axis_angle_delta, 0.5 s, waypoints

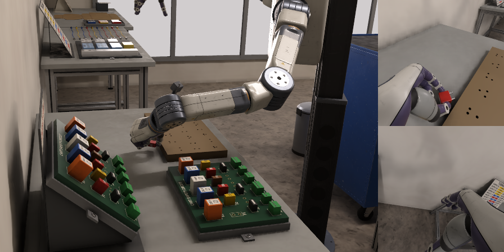R 614 -64 327, 0 0 -100, 100 0 0, 96, tips 15 -12 123, 21 106 124, 4 106 125, -13 107 122, -28 104 102. L 452 570 30, -10 -58 -81, -99 17 0, 10, tips 15 -28 124, 15 -63 125, 7 -44 67, -9 -40 59, -21 -40 54. Base. Camera 149 1815 554, 14 -93 -35, -99 -17 4

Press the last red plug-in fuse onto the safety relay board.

right position: -0.1 0.0 0.0
left position: -3.6 -1.6 3.2; rotation: 0.93 -0.05 0.36 29.3; gripper: 0.0; thumb: 0.1 -0.9 -0.2; index: 0.1 0.9 -0.2; middle: 0.0 -0.1 -0.3; ring: -0.1 -0.2 -0.2; little: 0.0 -0.1 -0.1
base: 0.0 0.0 0.0
